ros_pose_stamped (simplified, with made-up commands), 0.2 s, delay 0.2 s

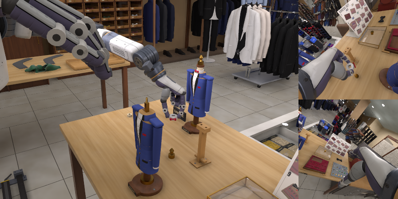R 448 -431 1366, 32 11 -94, 89 32 34, 96, tips 15 -12 123, 21 106 124, 4 106 125, -13 107 122, -28 104 102. L 645 149 1040, -3 -25 -97, -99 12 0, 13, tips 15 -27 124, 16 -65 125, 6 -45 63, -10 -43 56, -22 -41 51. Camera 551 -670 1458, 1 92 -40, 100 -1 0
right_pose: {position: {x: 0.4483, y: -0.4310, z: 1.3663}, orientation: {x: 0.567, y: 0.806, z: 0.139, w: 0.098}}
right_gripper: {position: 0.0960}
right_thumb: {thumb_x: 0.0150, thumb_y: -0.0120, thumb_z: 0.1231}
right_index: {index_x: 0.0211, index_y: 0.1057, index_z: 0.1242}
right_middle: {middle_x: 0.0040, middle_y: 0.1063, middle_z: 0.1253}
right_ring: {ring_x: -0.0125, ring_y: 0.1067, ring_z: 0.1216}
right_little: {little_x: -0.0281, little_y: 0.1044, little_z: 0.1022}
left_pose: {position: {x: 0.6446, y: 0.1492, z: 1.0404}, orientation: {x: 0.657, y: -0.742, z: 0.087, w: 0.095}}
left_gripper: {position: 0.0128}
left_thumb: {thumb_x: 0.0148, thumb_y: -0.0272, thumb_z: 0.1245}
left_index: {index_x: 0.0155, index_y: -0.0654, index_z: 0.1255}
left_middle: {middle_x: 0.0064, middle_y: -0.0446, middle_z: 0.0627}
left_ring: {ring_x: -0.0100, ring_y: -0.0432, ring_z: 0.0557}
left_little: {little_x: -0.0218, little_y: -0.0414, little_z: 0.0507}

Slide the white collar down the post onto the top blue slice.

right_pose: {position: {x: 0.4486, y: -0.4311, z: 1.3666}, orientation: {x: 0.567, y: 0.806, z: 0.139, w: 0.098}}
right_thumb: {thumb_x: 0.0149, thumb_y: -0.0120, thumb_z: 0.1231}
left_pose: {position: {x: 0.6104, y: 0.0968, z: 1.1171}, orientation: {x: 0.506, y: -0.853, z: 0.066, w: 0.115}}
left_gripper: {position: 0.0000}
left_thumb: {thumb_x: 0.0170, thumb_y: -0.0454, thumb_z: 0.1195}
left_index: {index_x: 0.0180, index_y: -0.0480, index_z: 0.1202}
left_middle: {middle_x: 0.0064, middle_y: -0.0446, middle_z: 0.0626}
left_ring: {ring_x: -0.0101, ring_y: -0.0435, ring_z: 0.0556}
left_little: {little_x: -0.0214, little_y: -0.0415, little_z: 0.0507}
